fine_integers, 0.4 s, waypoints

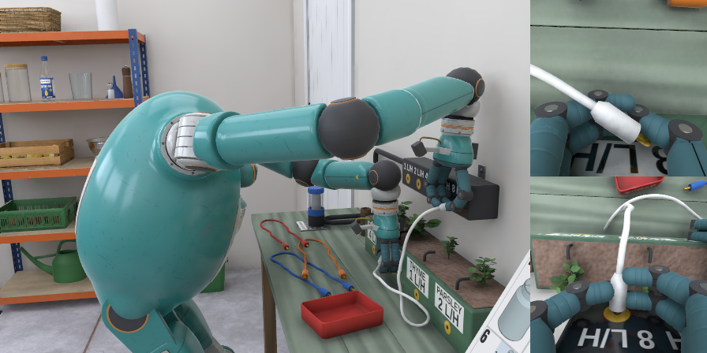R 523 -321 227, -10 -1 -99, -10 100 0, 6, tips 0 -12 128, 12 11 132, -12 11 130. L 473 -131 25, 1 -3 -100, 2 100 -3, 0, tips 0 -6 123, 12 5 127, -12 5 127. Base. Camera 86 -1211 497, 10 97 -20, 99 -11 -3
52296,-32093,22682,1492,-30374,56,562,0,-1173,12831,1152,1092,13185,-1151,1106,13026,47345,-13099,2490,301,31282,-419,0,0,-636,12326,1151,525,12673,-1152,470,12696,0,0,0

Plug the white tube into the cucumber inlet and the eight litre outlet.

52041,-32035,22610,1388,-30417,-39,148,0,-1387,12740,1152,1319,12875,-1152,1300,12878,47704,-13075,2336,239,31338,-406,0,0,-1830,11291,1151,1789,11671,-1152,1664,11746,-6,-3,-1
